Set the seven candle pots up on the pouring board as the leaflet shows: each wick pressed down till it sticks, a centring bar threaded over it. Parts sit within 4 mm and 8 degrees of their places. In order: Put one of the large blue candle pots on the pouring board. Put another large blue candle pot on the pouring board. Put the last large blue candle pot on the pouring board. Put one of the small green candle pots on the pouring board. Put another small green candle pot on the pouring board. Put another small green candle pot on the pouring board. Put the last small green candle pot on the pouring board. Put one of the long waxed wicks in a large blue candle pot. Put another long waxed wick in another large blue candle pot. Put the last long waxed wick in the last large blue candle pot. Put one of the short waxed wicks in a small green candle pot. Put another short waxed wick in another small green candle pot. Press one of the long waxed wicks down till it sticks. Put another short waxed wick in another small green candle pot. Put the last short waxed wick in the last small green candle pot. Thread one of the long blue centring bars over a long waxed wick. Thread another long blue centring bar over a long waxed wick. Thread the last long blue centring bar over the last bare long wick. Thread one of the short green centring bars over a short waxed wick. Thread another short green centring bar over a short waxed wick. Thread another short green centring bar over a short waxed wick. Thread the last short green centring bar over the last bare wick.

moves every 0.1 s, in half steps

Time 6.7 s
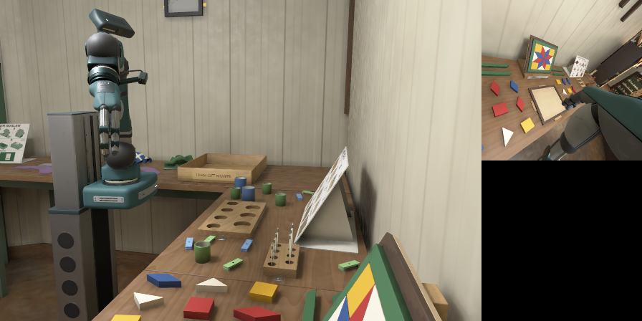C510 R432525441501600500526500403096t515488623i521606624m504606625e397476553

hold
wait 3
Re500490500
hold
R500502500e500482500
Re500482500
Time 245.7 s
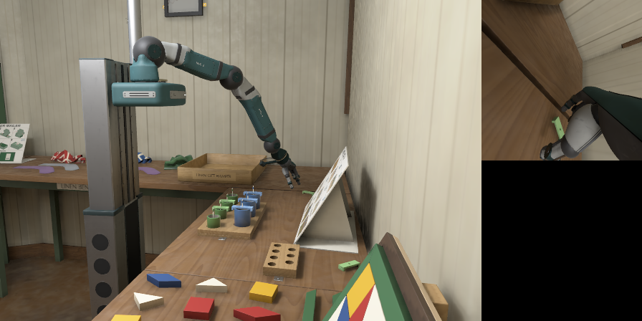C510 R565602672535591479550500587051t515502624i515592626m506544574e490481629

hold
hold
B501500500
B510500500
B525500500
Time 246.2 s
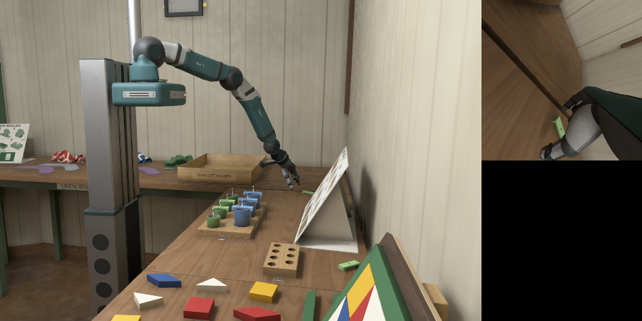C510 R565602672536591480550499586051t515502624i515592626m506544574e491481629

R504504499 B540500500
B547500500
B543500500
B531500501
R492494500500500500500
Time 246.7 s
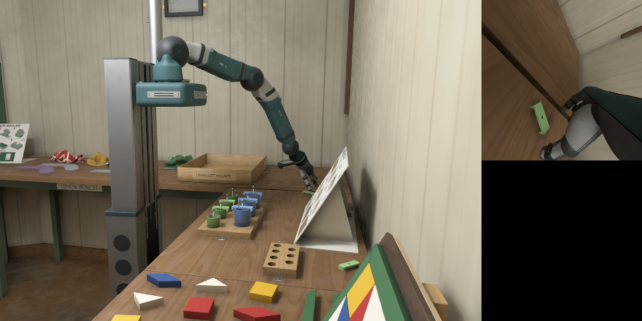C510 R586603669535591480550500586051t515502624i515592626m506544574e511481627

hold
hold
hold
hold
R501500498500504506500
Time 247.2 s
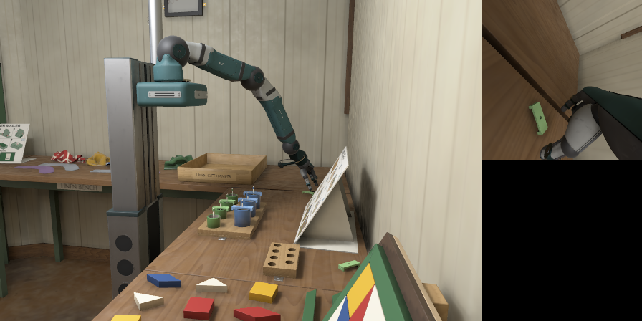C510 R586602670535591480550500586051t515502624i515592626m506544574e512481627

R496498495500510515500
R496496493501512516500
R496498493501512516500
R498500492501514516500
R498500492501514516500
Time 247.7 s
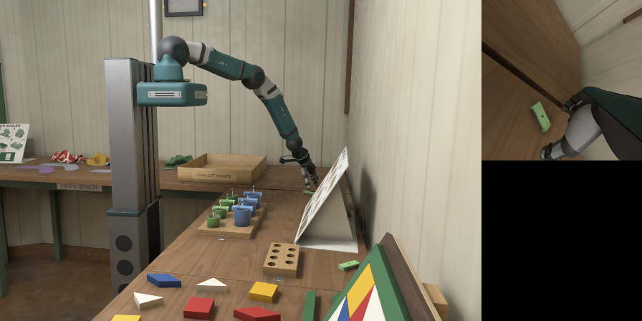C510 R584602668521595478558506581051t515502624i515592626m506544574e512480626

R496498493499512517500
R496498493499512517500
R498498492499514517500
R498500492500514515500
R498498492500514515500
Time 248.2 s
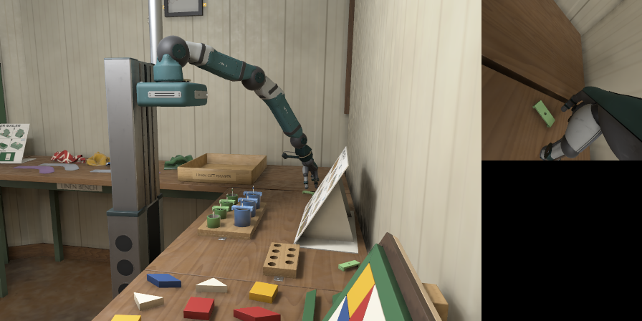C510 R583602666504597476566516574051t515502624i515592626m506544574e512481625

R498502492498514515500
R498516494498512513500
R496530493499510511500
R486530481
R477522472501504502500
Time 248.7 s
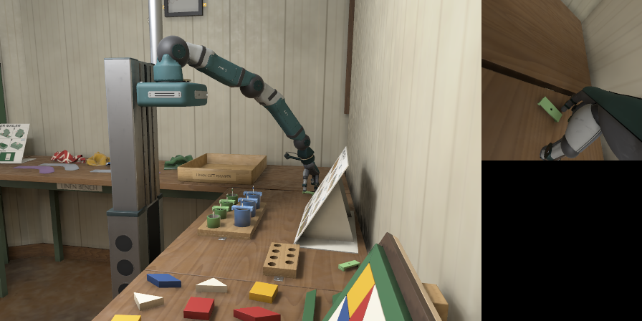C510 R581606664492596475571524567051t515502624i515592626m506544574e511488623

R464510465
R454504466
R444502475
R441500485499496502500i500498500
R452494494
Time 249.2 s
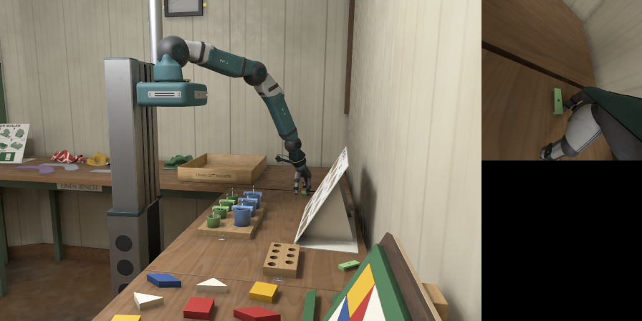C510 R569607657492597475571523567051t515502624i515592625m506544574e514475625

R470484499500496500500i500498500
R489474505501494496500
R503472510500490492500i500501500
R509480516501488489500i500501500
R512492519500486487500
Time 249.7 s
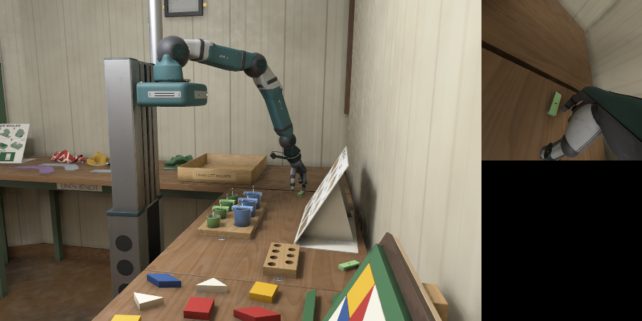C510 R567602659499597475567519571050t515502624i515591625m506544574e514468627

R512500519500486485500
R512500519502486485500
R512500519502486485500
R512500519502486485500
R512500519501486483500
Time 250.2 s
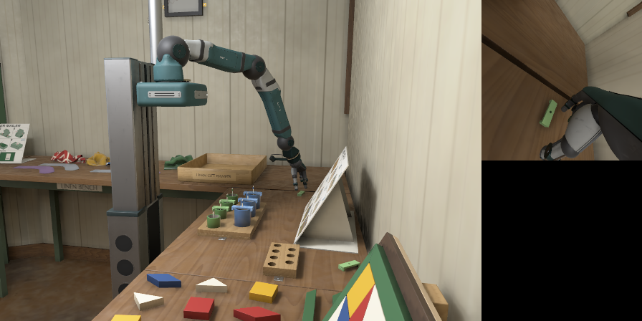C510 R571602664514596477560510580050t515502624i515591625m506544574e513471628

R514500519501486483500
R514502519499486484500
R512502519500486485500
R512500519500488485500
R509500516502490485500
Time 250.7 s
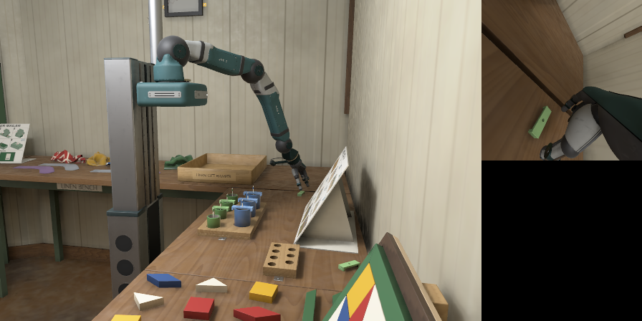C510 R575602669530593479551503586050t515502624i515591625m506544574e511474629

R505500511501492489500
hold
hold
hold
R485516498500498500500
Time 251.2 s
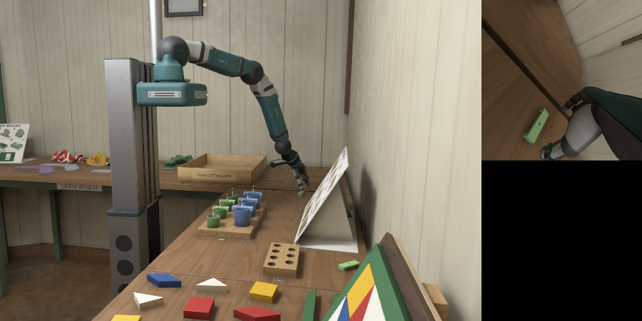C510 R576602670535592481548500588050t515502624i515591625m506544574e511475630

R470534499
R475540499500498500500
R490534501
R498520501
R498508501
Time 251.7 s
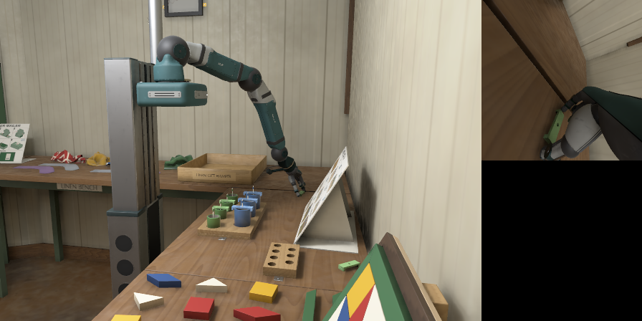C510 R572610670536592481546500589051t515502624i515591625m506544574e509482630

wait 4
Rt500505500i500495500
hold
Rt500505500i500495500
Rt500505500i500495500
Rt500505500i500495500
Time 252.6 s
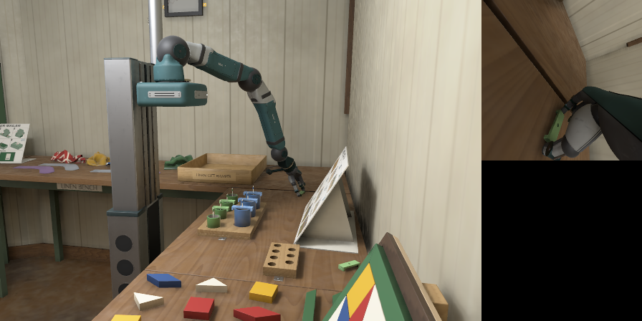C510 R572610670536592481546500589041t515508624i515585625m506544574e509482630

Ri500495500
Rt501504500i501495500
Rt501500500i501499500
Rt501504500i501496500m500500499
Rt501508500i501492500m500500497
Rt501511499i501489499
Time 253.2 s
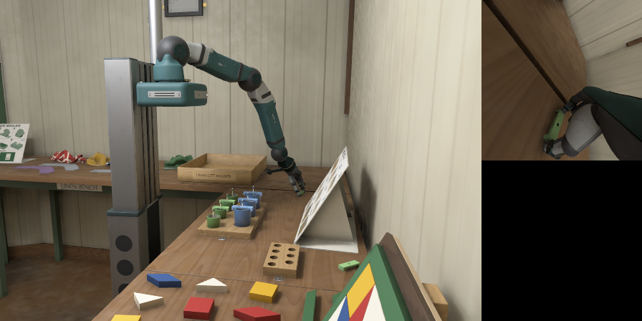C510 R572610670536592481546500589037t515511624i515582625m506544572e509482630

Rm500500497
R500484500t501511499i501488499m500500497
R500454500m500500497
R502420499m500500497
R500398500t500511499m500500497
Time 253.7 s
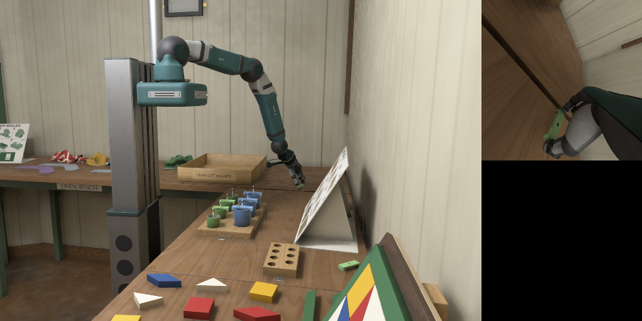C510 R571599670536591481546500589036t515511624i515581625m506544567e510473631

R500390492
R497394478500502500500m500500497
R489416451500506500500
R480450420501512502500
R471480398499516504500m500501498
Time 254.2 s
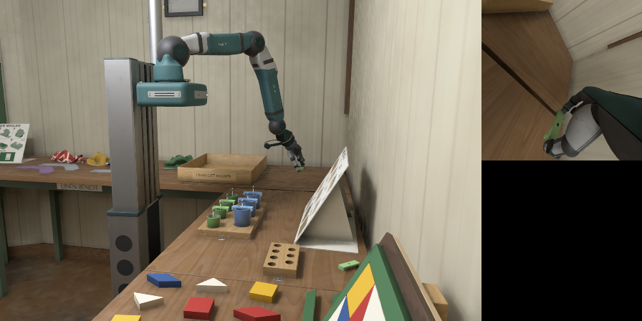C510 R568579659535592480551499586036t515511624i515581625m506544564e512447628

R465496392499516502500
R461500393501516502500
R459500391501518502500
R455500393501518502500
R453500393500518500500
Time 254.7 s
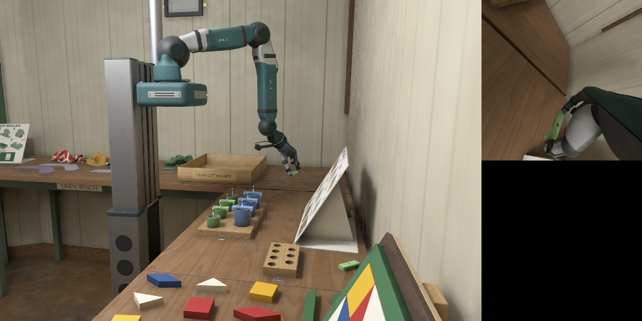C510 R556578632530592476564500577037t515511624i515581625m506545562e516441618

R452500396500518500500
R450502398499518502500
R448502399499520502500
R446500399500522500500
R442500398500522500500
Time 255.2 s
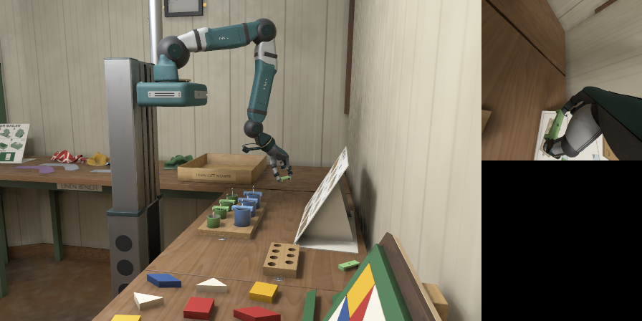C510 R542578607525593472576499565037t515511624i515581625m506545562e521440605

R441500401500524500500
R439500403501524502500
R437502404499526502500
R433502403498528501500
R432500406500530500500
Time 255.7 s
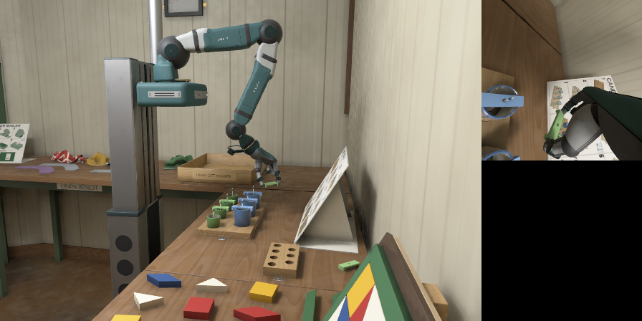C510 R526578583517593467589500546037t515511624i515581625m506545562e524445587

R428500409500532500500
R426500414500534500500
R422502417500536500500
R419500420500536500500
R419500424498538501500
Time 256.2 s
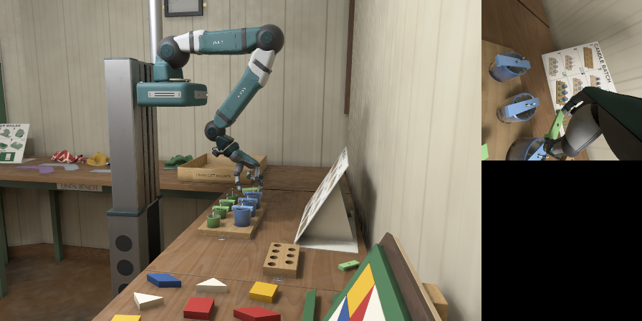C510 R506578563506593464599500516037t515511624i515581625m506545562e523453562

R418500431499538502500
R421502438501540502500
R420502445500540500500
R421508453498538501500
R423514459498538501500
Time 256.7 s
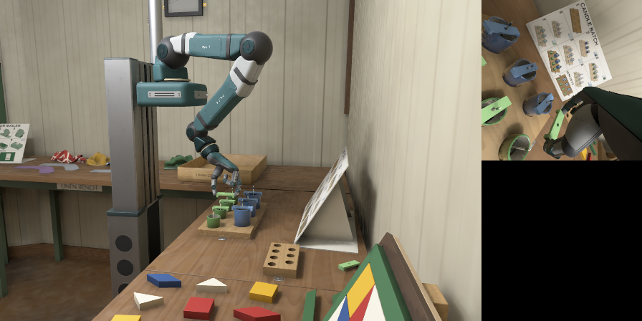C510 R485579549493593465598500482037t515511624i515581625m506545562e511463536

R433526466500534500500
R451540475500526500500
R469538487500516500500
R486520494
R495504497500502500500
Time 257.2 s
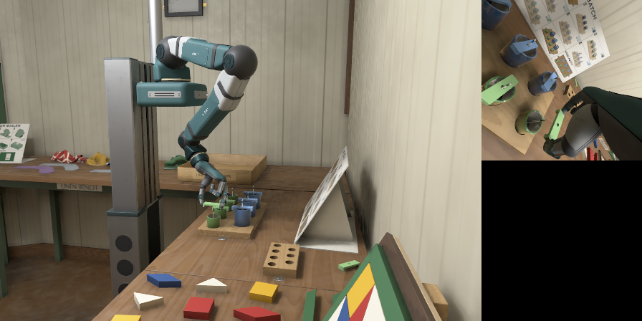C510 R476586545487593466594500465037t515511624i515581625m506545562e499475523

hold
R500500500
R502504508500496500500
R507510523500488500500
R506518527500486500500
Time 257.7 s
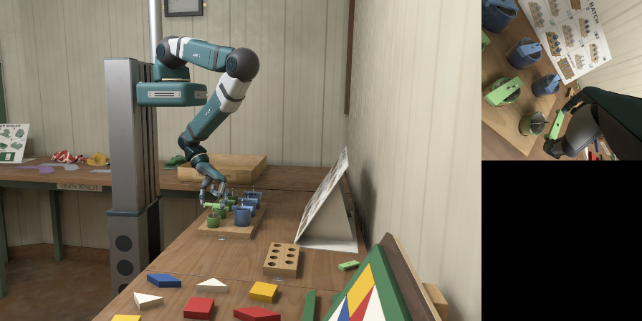C510 R477588548489593466595500470037t515511624i515581625m506545562e501476525

R505526517
R501530504
R500532500
R500532500
R501530502
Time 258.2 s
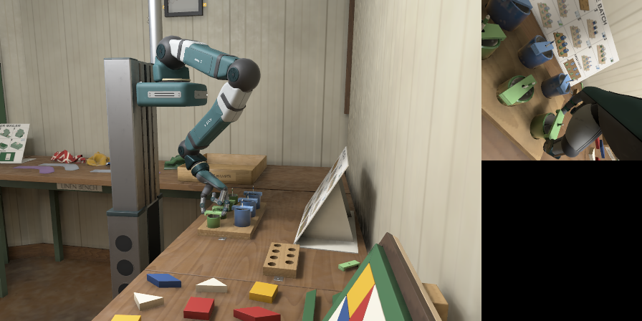C510 R477596549490593466596500472037t515511624i515581625m506545562e502484528

R500524500
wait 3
Rt500508500i500492500
Rt500503500i500497500
Rt500499500i500501500
Rt500497500i500503500
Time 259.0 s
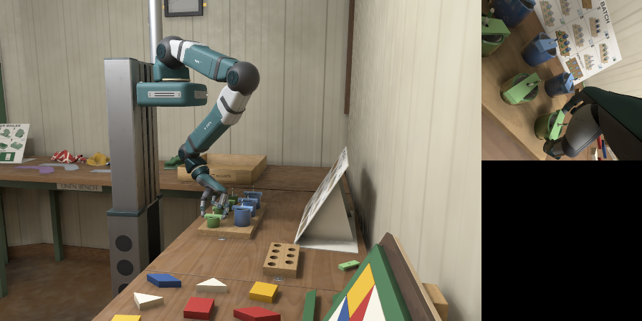C510 R477598549490593466596500472038t515510624i515582625m506545562e501486529

Rt500495500i500505500
Rt500491500i500509500m500499505
Rt500494500m500499506
Ri500504500m500500506
R500494500m500500506
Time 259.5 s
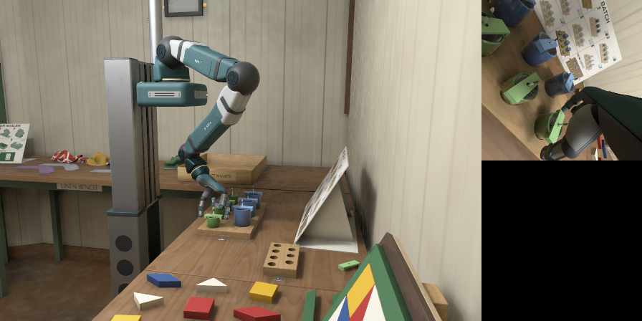C510 R477598549489593466596500472051t515502624i515592625m506544568e501486529

R500468500m500500505
R503438497m500500504
R524426482505508494500m500500502
R547434463509518489500
R567460446514524485500
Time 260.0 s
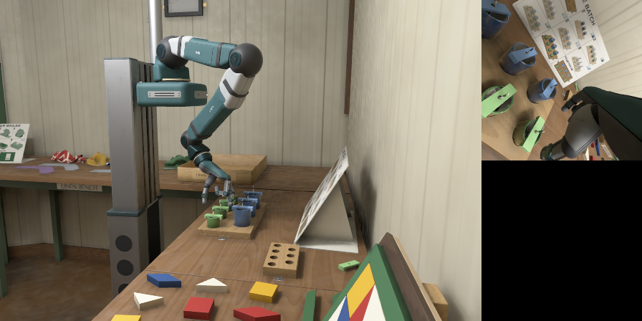C510 R482585546491595469594498466051t515502624i515592625m506544574e504470527

R577482437516528483500
R582496433517530480500
R583498431516530478500
R584498433517528480500
R584498433517528480500
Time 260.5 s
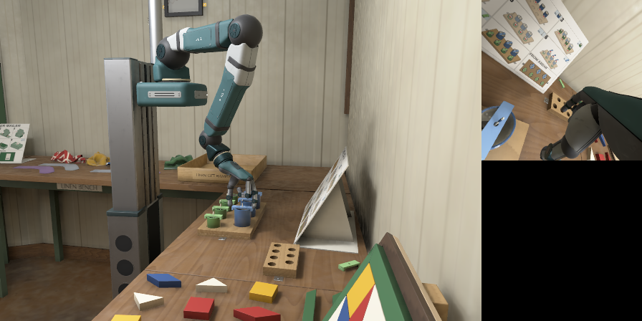C510 R503583529502599485581489443051t515502624i515592625m506544574e503453526

R584498433516528478500
R582500433516528478500
R584500433518528478500
R584498433518528478500
R584498433518528478500
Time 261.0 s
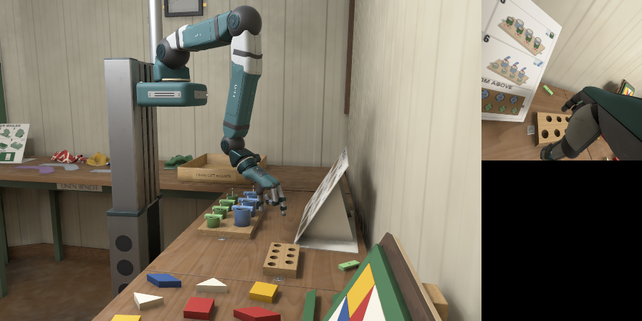C510 R525583512519598498561487422051t515502624i515592625m506544574e502448526

R582500431518526478500
R582500431516526478500
R582500431518526478500
R584500433518526478500
R583502431518526478500
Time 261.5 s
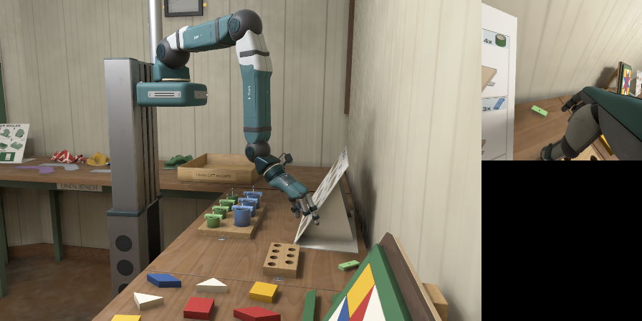C510 R548583495538592507539491408051t515502624i515592625m506544574e503451526

R582508431518526478500
R578520434518526478500
R561552448514520483500
R541580462509514489500
R517588480
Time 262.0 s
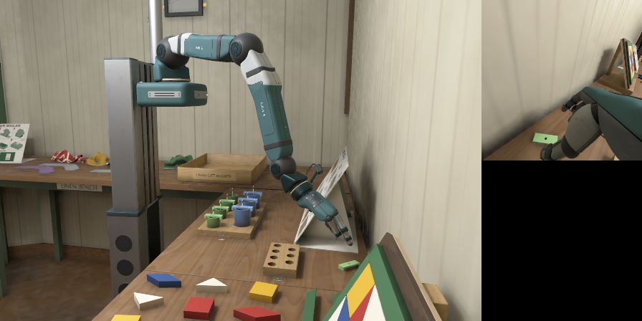C510 R567592481554583511520501402051t515502624i515592625m506544574e504469526

R502576493
R496546499498500499500
R494518500
hold
hold
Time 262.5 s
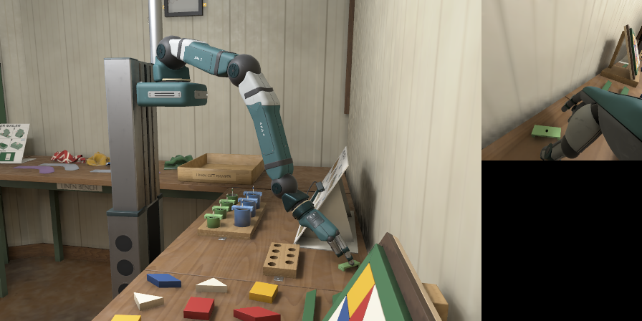C510 R567602480555583511519500402051t515502624i515592625m506544574e502481527

R493500517506500505500
R488500535513500509500
R484498545516500512500
R485498546516498512500
R487504546515498514500
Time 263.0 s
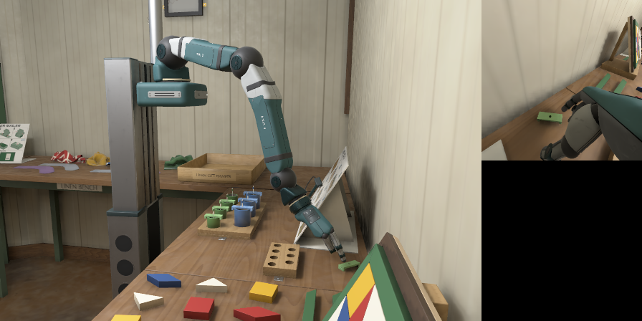C510 R564602488549585519518511402051t515502624i515592625m506544574e504475528

R489512541514498512500
R496526522509500508500
R504534499
R513526473502502501500
R522510456500504500500
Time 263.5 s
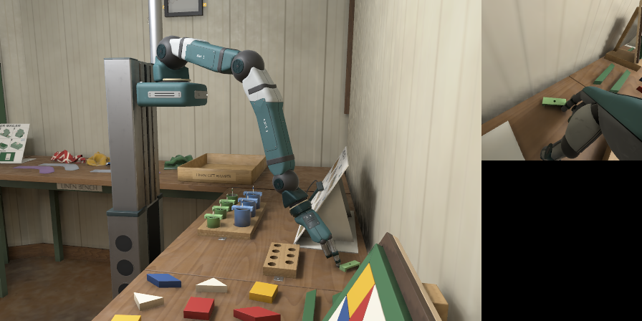C510 R563608492544586525518519403050t515502624i515591626m506544574e505478530

R532502453
R540502461
R550502470500498500500
R551498482
R537488491500498500500
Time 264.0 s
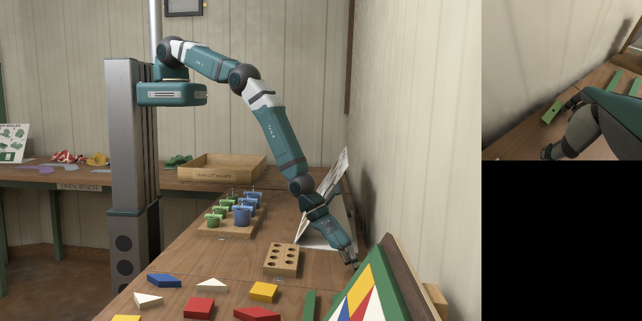C510 R574608483544586525517519403050t515502624i515591626m506544574e503488531

R519476494499498498500
R508470491494498494500
R503476489489498491500
R502486487486498488500
R500496487484496488500
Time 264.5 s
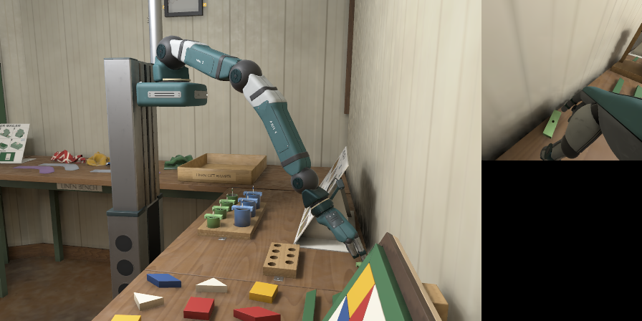C510 R577602480548585520520511403051t515502624i515592626m506544574e503485530

R501502489484496488500
R501500489486498488500
R500500494491500492500
hold
hold
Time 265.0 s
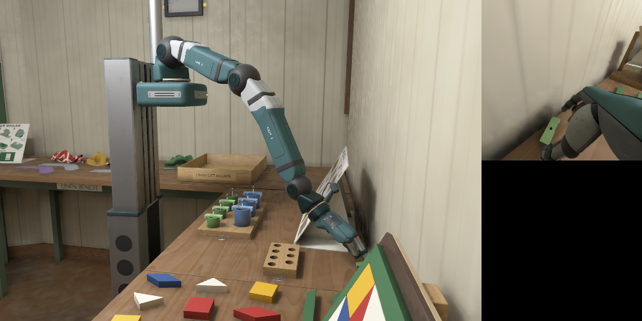C510 R577602478554583513522500402051t515502624i515592626m506544574e502487530

R500500500
R502502499
R515518495500498500500
R527534494
R520538496
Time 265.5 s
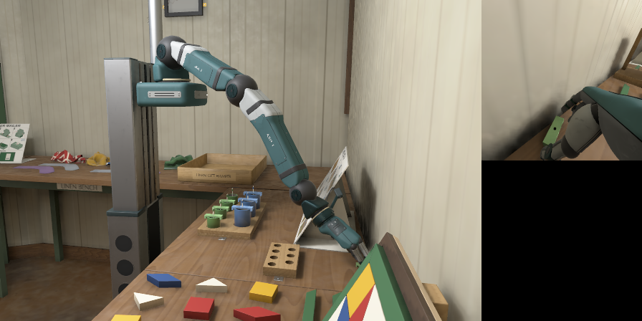C510 R581607477554583513523501403051t515502624i515592626m506544574e500495533

R508528498
R500514500
hold
hold
R499500498498500501500t500506500i500496500
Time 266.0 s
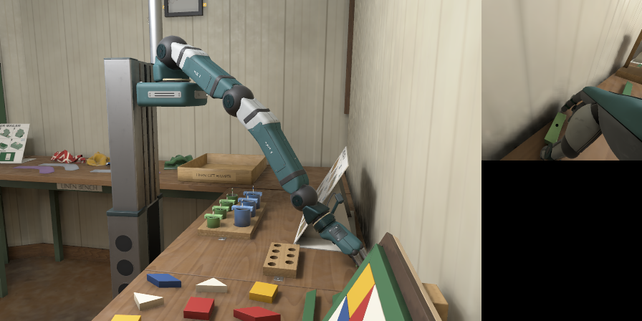C510 R581610477554583513523500403051t515502624i515591626m506544574e498503535

hold
Rt500505500i500496500
R500500500500500500500t500505500i500496500
Rt500505500i500496500
Ri500496500
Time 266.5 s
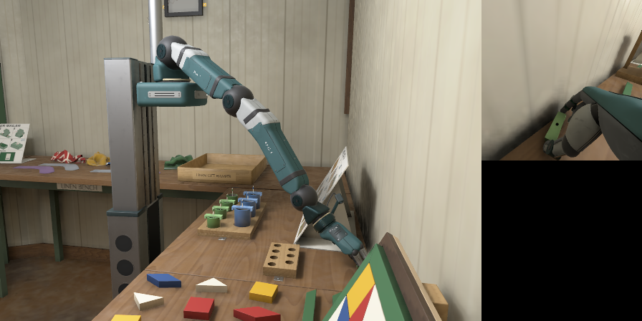C510 R581610477554583513523500403038t515511624i515584626m506544574e498503535

Rt500504500i500496500
Rt501500500i500499500
Rt501504500i501496500m500500499
Rt501508500i501492500m500500497
R500494500t500510499i501490499
R500466500m500500497
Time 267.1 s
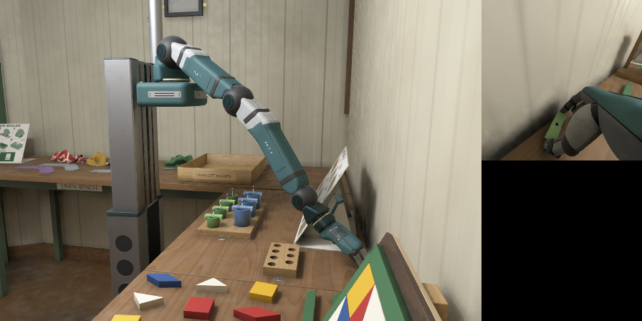C510 R581609477554583513523500403036t515512624i515583626m506544571e498502535

R502434499t500511499i500489499m500500497
R502404499m500500497
R497392503m500500497
R481390514
R463404528m500500497
